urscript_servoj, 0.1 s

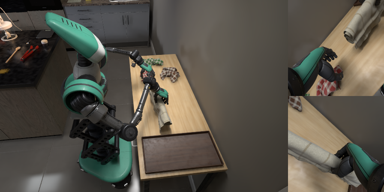R joints 45 19 -48 111 22 -101 49, 467 -22 985, -10 -1 -100, 99 7 -10, 18, tips 11 18 123, 23 54 127, 7 50 127, -13 58 121, -28 88 110. L joints -4 69 -1 132 55 -64 24, 405 259 969, -1 -1 -100, -95 31 1, 60, tips 15 -9 124, 21 -84 125, 4 -85 125, -13 -85 121, -28 -87 110. Torso joints 317. Base. Camera 268 -848 1863, 7 71 -70, 99 -10 0
servoj([0.7885, 0.3309, -0.8374, 1.9353, 0.3914, -1.7675, 0.8594]) # right
rq_move(206) # right
set_thumb([0.011, 0.018, 0.123]) # right
set_index([0.023, 0.054, 0.127]) # right
set_middle([0.007, 0.050, 0.127]) # right
set_ring([-0.013, 0.058, 0.121]) # right
set_little([-0.028, 0.088, 0.110]) # right
servoj([-0.0728, 1.2020, -0.0114, 2.3054, 0.9682, -1.1099, 0.4121]) # left
rq_move(96) # left
set_thumb([0.015, -0.009, 0.124]) # left
set_index([0.021, -0.084, 0.125]) # left
set_middle([0.004, -0.085, 0.125]) # left
set_ring([-0.013, -0.085, 0.121]) # left
set_little([-0.028, -0.087, 0.110]) # left
set_torso([0.317])
set_base([0.000, 0.000, 0.0000])

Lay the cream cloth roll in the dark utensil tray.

servoj([0.7900, 0.3301, -0.8369, 1.9351, 0.3926, -1.7696, 0.8591]) # right
rq_move(246) # right
set_thumb([0.018, 0.051, 0.114]) # right
set_index([0.019, 0.031, 0.117]) # right
set_middle([0.005, 0.038, 0.120]) # right
set_ring([-0.013, 0.056, 0.120]) # right
set_little([-0.028, 0.089, 0.110]) # right
servoj([-0.0743, 1.2022, -0.0102, 2.3057, 0.9681, -1.1094, 0.4121]) # left
set_index([0.021, -0.084, 0.126]) # left
set_little([-0.027, -0.087, 0.110]) # left
set_base([0.000, 0.000, 0.0001])
